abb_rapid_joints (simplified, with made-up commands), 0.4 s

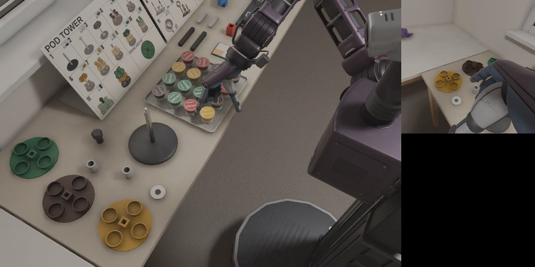R joints 115 34 -94 125 93 -44 72, 365 84 316, -30 40 -86, 80 60 0, 61, tips 13 -11 103, 13 89 104, 5 37 63, -8 34 56, -18 33 50. Torso joints 605. Base. Camera 117 546 999, 30 -47 -83, -84 -54 0
MoveAbsJ [115.1,34.5,-94.1,125.3,92.8,-43.7,71.9], v10, fine, tool0;
g_MoveTo 60.9;
Set_thumb [12.7,-10.6,103.2];
Set_index [13.1,88.8,103.9];
Set_middle [5.3,36.9,62.8];
Set_ring [-8.3,33.6,55.7];
Set_little [-18.0,32.6,50.2];
Set_torso [604.8];
Set_base [0.0,0.0,0.0];

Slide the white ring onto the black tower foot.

MoveAbsJ [115.2,34.6,-94.0,125.7,92.7,-43.7,72.3], v300, fine, tool0;
g_MoveTo 60.8;
Set_thumb [12.5,-10.3,103.3];
Set_index [13.8,89.0,104.3];
Set_ring [-8.4,33.3,56.0];
Set_little [-17.0,31.8,50.9];
Set_base [72.6,65.9,2.2];
